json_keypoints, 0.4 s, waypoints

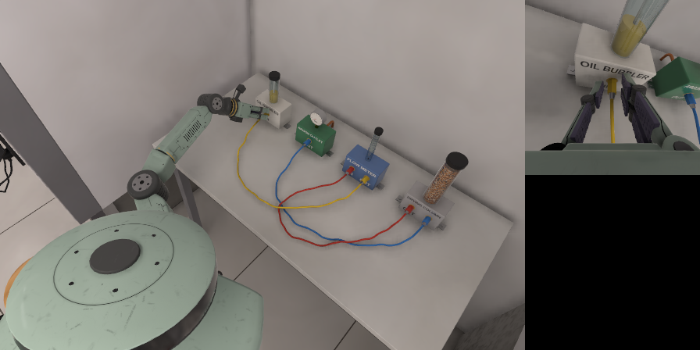R 981 120 67, 65 -49 -58, -36 -87 33, 29. Base. Camera 40 -238 1026, 56 21 -80, 35 -94 0
{"arm": {"points": [902.4, 178.8, 137.3, 989.4, 141.8, 59.4, 971.9, 99.0, 75.6]}, "base": [0.0, 0.0, 0.000]}

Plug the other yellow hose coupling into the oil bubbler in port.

{"arm": {"points": [866.6, 202.1, 188.1, 956.9, 173.2, 107.1, 932.8, 114.1, 129.5]}, "base": [0.1, 0.0, 0.000]}
